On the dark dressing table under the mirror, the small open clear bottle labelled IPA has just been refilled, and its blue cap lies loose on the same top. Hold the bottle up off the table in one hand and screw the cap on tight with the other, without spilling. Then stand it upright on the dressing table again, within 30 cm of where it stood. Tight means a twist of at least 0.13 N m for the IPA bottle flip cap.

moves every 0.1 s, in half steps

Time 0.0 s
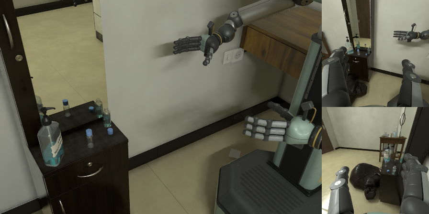C536 R535648541432507427427491568126t500425645i523574647m500574647r477574647e646597582 L579643439423507564564505577126t500576645i523426647m500426647r477426647e700594398

hold
R490496498510502502500t500503500i500496500m500496500r500496500 L493498506t500496500i500504500m500504500r500504500
R472492489528502507500t500507500i500493500m500493500r500493500 L480494515t500492500i500508500m500508500r500508500
R454488480546504511500t500510500i500490500m500490500r500490500 L465492523t500490500i500510500m500510500r500510500
R439484475559504515500t500511500i500490500m500490500r500490500 L454488531t500489500i500510500m500510500r500510500
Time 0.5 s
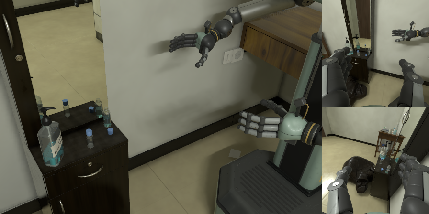C536 R529647538430518431429475565118t500431646i523566647m500566647r477566647e646597581 L575642442423507564564505577117t500569645i523434647m500434647r477434647e698597399

R430480471567500517500t500509499i500490499m500490499r500490499 L444486538501500498500t500491500i500510500m500510500r500510500
R424478468573498515500t500507499i500490499m500490499r500490499 L434484546t500492500i500511500m500511500r500511500
R423480470576494512500t500506500i500489500m500489500r500489500 L424484552501500498500t500494500i500511500m500511500r500511500
R426480469574490507500t500506500i500489500m500489500r500489500 L420482553501500498500t500494500i500511500m500511500r500511500
R424480468575486505500t500507500i500489500m500489500r500489500 L419480554t500494500i500511500m500511500r500511500
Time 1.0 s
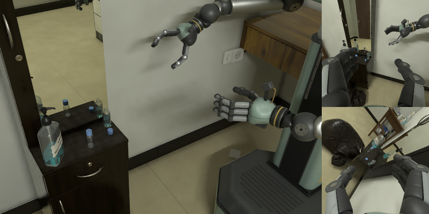C536 R507641529429553453433430524088t500442645i523549647m500549647r477549647e635604582 L554638456424507564564503576088t500557646i523451647m500451647r477451647e684606405

R424482468574482502500t500509500i500488500m500488500r500488500 L419480554501500498500t500493499i500511500m500511500r500511500
R425484467574478498500t500509500i500488500m500488500r500488500 L419480554t500491499i500512500m500512500r500512500
R425482467573474495500t500510500i500488500m500488500r500488500 L419480554499500497500t500490500i500511500m500511500r500511500
R430484471567474490500t500510500i500488500m500488500r500488500e325520468 L428482550t500490500i500505500m500505500r500505500
R432484476563474488500t500510500i500489500m500489500r500489500e339524410 L437484543501500498500t500490500i500504500m500504500r500504500
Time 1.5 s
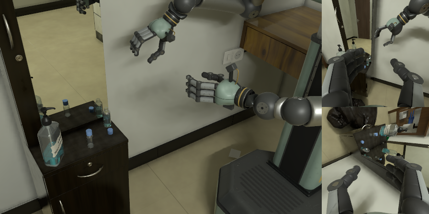C536 R486637521439577482432437462059t500455645i523531647m500531647r477531647e594612581 L533633470424508565565502576063t500545645i523465647m500465647r477465647e664612413

R435482478557474487500t500510500i500495500m500495500r500495500e374530345 L447486537t500490500
R436480472556472485500t500510500i500496500m500496500r500496500e400520310 L453484533t500494500i500501500m500501500r500501500
R439482466553470481500t500511500e407494336 L457486530500500500500t500493499i500505499m500505499r500505499
R441484465551468478500t500511499i500498500m500498500r500498500e407470389 L457488530501500498500t500499500i500501500m500501500r500501500
R444486473545470475500t500506498i500496499m500496499r500496499e407456434 L459488529t500497500
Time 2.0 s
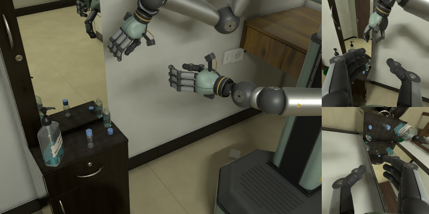C536 R469633515455589509442478421040t500469645i523526647m500526647r477526647e566613544 L519630479424508565565500576051t500537645i523468647m500468647r477468647e650613419

R452486479539474479500t500501500i500499500m500499500r500499500e415452455 L466488526t500498500
R462488482530480483500t500502500e430456471 L473492520500500500500
R481492489518488491500t500505500i500498500m500498500r500498500 L486494511
R495496496506496496500t500513497i500494499m500494499r500494499 L498494504
Rt500501500i500501500m500501500r500501500
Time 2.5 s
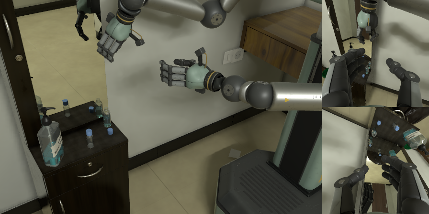C536 R461632512463591521452500412028t500476644i523522646m500522646r477522646e551604536 L514629482424509565565500576050t500535645i523467647m500467647r477467647e643613422

R504496500t500499500
hold
Rt500498501
R504498497
R505498498
L505498498
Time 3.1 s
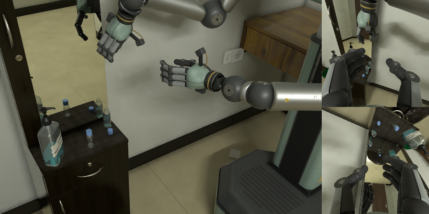C536 R462632512463591521452500413035t500473645i523525646m500525646r477525646e551604536 L514629482424509565565500576050t500535645i523467647m500467647r477467647e643613422

hold
L503498499
hold
R503498499 L502500501
R503504499e497506501 L502506501e494504493
R503514499e497516501 L503516499e494516493
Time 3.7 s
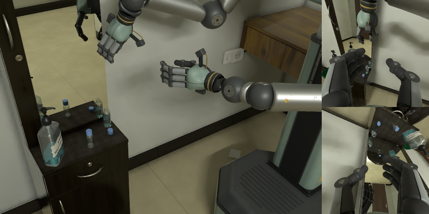C536 R462633512463591520451500413035t500473645i523525646m500525646r477525646e551605536 L514630482424509565565500576050t500535645i523467647m500467647r477467647e643613421

R503526499e497528501 L503526499e497528496
R503534499e497536501 L503534499e497538501
R504544502e496540503 L503542499e497542501
R502550501e496540509 L503550499e496542503
R502548501e496540509 L502550501e495542502
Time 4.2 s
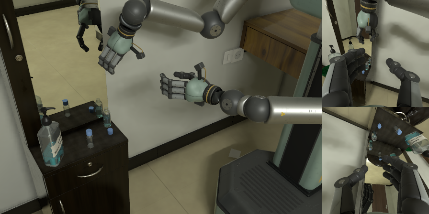C536 R462645512463591521452500412035t500473645i523525646m500525646r477525646e551615537 L514642482424509565565500576050t500535645i523467647m500467647r477467647e643623421

R502540501e496540503 L502542501e496540500
R503538499e497540501 L503538499e496542498
R503538499e497540501 L503538499e498540499
R503538499e497540501 L503540499e497540501
R502540501e496540503 L503542499e497542501
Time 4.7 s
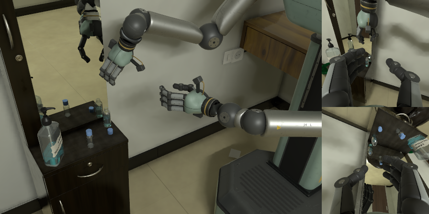C536 R462657512463591520452500413035t500473645i523525646m500525646r477525646e551626537 L514653482424509565565500576050t500535645i523467647m500467647r477467647e643635421

R502538501e497540501 L503538499e497542501
R504538500e497540501 L502538501e496540500
R503536499e498538499 L502538501e496538500
R503538499e496538503 L503540499e496540498
R502540501e496540503 L503540499e497540501
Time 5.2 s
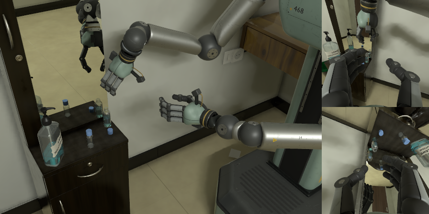C536 R462668512463591521452500413035t500473645i523525646m500525646r477525646e551638538 L514665482424509565565500576050t500535645i523467647m500467647r477467647e643646421

R502536501e496538498 L503536499e497540501
R503536499e496538498 L502536501e498540499
R503536499e497538501 L503536499e496538498
R503538499e496538503 L503540499e497540501
R502538501e496538503 L503540499e497540501
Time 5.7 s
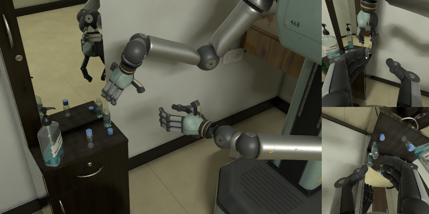C536 R462679512463591520452500413035t500473645i523525646m500525646r477525646e551649537 L514676482424509565565500576050t500535645i523467647m500467647r477467647e643657421

R502538501e497538501 L502538501e496540500
R503538499e497540501 L502538501e496540498
R503536499e498540499 L503536499e496540498
R503530499e498538495 L503530499e498540499
R503520499e498532490 L503522499e498534499
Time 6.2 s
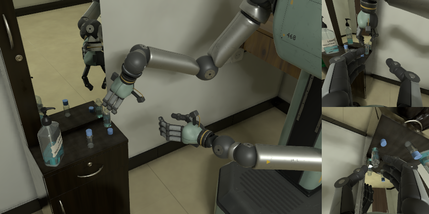C536 R462689512463591520452500413035t500473645i523525646m500525646r477525646e551660537 L514686482424509565565500576050t500535645i523467647m500467647r477467647e643668421

R502510501e498518495 L502512501e496520498
Le496504498
hold
R503498499
hold
hold
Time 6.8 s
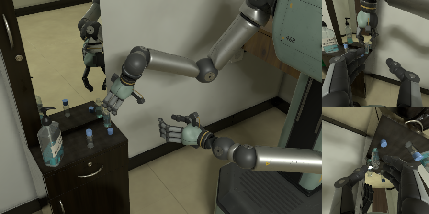C536 R462690512463591520452500413035t500473645i523525646m500525646r477525646e551662536 L514687482424509565565500576050t500535645i523467647m500467647r477467647e643670421

R488510507
R473522514
R466528519
R466528519
R473522516
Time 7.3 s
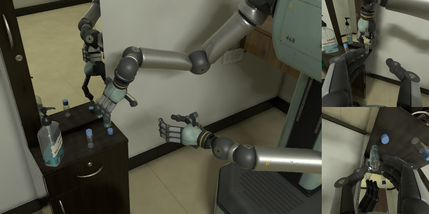C536 R454696516463591521451501413035t500473645i523525646m500525646r477525646e545658545 L514687482424509565565500576050t500535645i523467647m500467647r477467647e643670421

R481514511
R493506506
hold
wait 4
R502496501
hold
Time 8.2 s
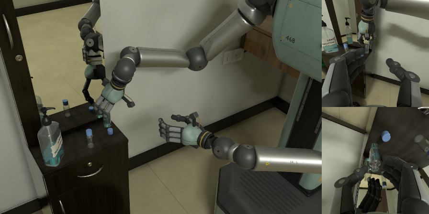C536 R452698517463591521451500413035t500473645i523525646m500525646r477525646e542656548 L514687482424509565565500576050t500535645i523467647m500467647r477467647e643670421

hold
R503496499
hold
Rt500502500i500499500m500499500r500499500
Rt500505500i500495500m500495500r500495500
Rt500509500i500492500m500492500r500492500
Rt500511500i500490500m500490500r500490500
Rt500502499i500499500m500499500r500499500
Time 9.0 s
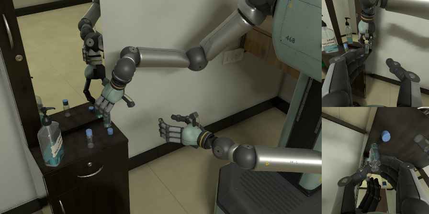C536 R452698517463591520451500413018t500481645i523517646m500517646r477517646e543656548 L514687482424509565565500576050t500535645i523467647m500467647r477467647e643670421

Rt500505498i500498499m500498499r500498499
Rt500502500i500498500m500498500r500498500
Rt500503500i500496500m500496500r500496500
Rt500503501
Rt500499500i500501500m500501500r500501500
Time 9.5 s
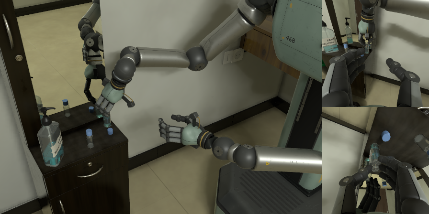C536 R452698517463591521451500413015t500484645i523515646m500516647r477515646e543656548 L514687482424509565565500576050t500535645i523467647m500467647r477467647e643670421

Rt500503499i500500499m500499500r500500499
Rt500506497i500498499m500497499r500498499
Rt500508497i500497499m500495499r500497499
Rm500495498
Ri500497500m500494498r500497500
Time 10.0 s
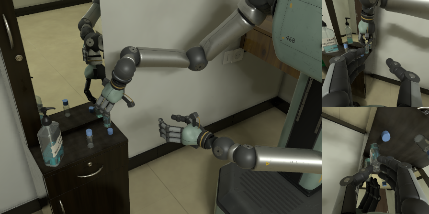C536 R452698517463591520451500413013t500487643i523513645m500517647r477513645e543656548 L514687482424509565565500576050t500535645i523467647m500467647r477467647e643670421

Rm500493498
Rm500492498
Rt500506498
Ri500498499e505504503
Ri500497499m500492497e513512504
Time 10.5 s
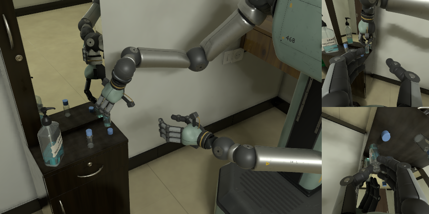C536 R452698517463591520451500413012t500487643i523512646m500517647r477511645e543656548 L514687482424509565565500576050t500535645i523467647m500467647r477467647e643670421

Rm500491497r500499499e517514506
Re515514505
Re514512507
hold
Re510506507
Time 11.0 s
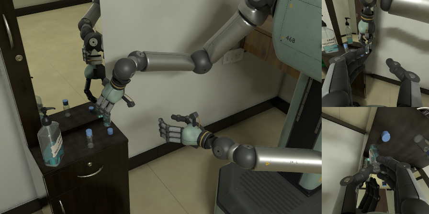C536 R452698517463591520451500413012t500487644i523511645m500517647r477510644e547660549 L514687482424509565565500576050t500535645i523467647m500467647r477467647e643670421

hold
Re508506506
hold
hold
hold
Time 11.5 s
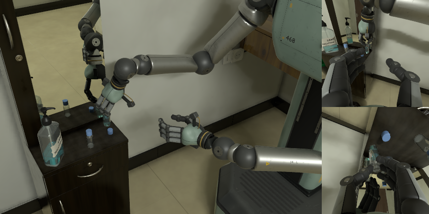C536 R452698517463591520452500413012t500487644i523510645m500517647r477510644e550661550 L514687482424509565565500576050t500535645i523467647m500467647r477467647e643670421

hold
hold
R505478494
R510456487500498500500e494496499
R518436482499492502500e491494505
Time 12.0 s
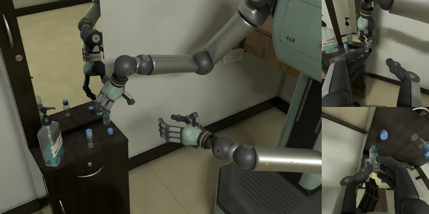C536 R453693516463591521452500412012t500487644i523510645m500517647r477510644e549661550 L514687482424509565565500576050t500535645i523467647m500467647r477467647e643670421

R533424478500486500500e496496509
R544432477500474500500t500505499
R544456483502466501500 L503498499
R542476487500464500500
R542480487500464500500
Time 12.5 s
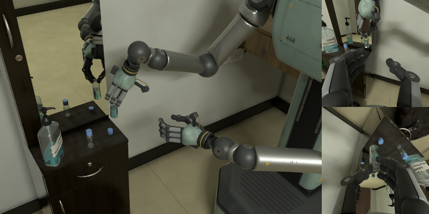C536 R463680510459591509478500402012t500487644i523510645m500517647r477510644e554664551 L514687482424509565565500576050t500535645i523467647m500467647r477467647e643670421

R541484488500464500500
R541486488500464500500t500506498i500499500m500490497r500499501
R539488488500462500500
R538488489502462501500
R538486489502464501500
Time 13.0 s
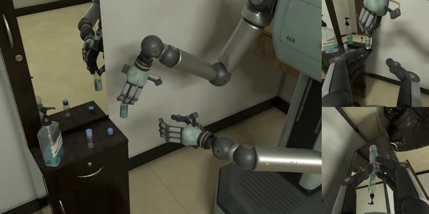C536 R474677507458591494514500401012t500487644i523509645m500517647r477509645e567671544 L514687482424509565565500576050t500535645i523467647m500467647r477467647e643670421

R540486490500464500500t500505499m500491497
R539486488500464500500t500504499m500492497r500501500
R539488488500464500500t500503499i500501500
R538488489500464500500t500503499i500502501m500493498r500502500
R538486489500462500500t500502499
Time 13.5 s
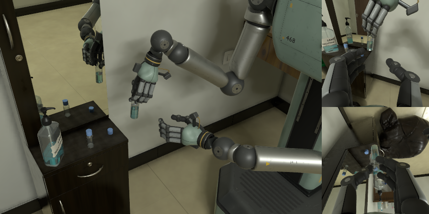C536 R484674503463591480547499412013t500486645i523510645m500516647r477510645e578673531 L514687482424509565565500576050t500535645i523467647m500467647r477467647e643670421

R539486488502462501500e523498460
R539488488502464501500e519498469
R542490487500464500500t500503499e519496469
R541494484500464500500t500504499e518498480
R540504481500470500500e521502499
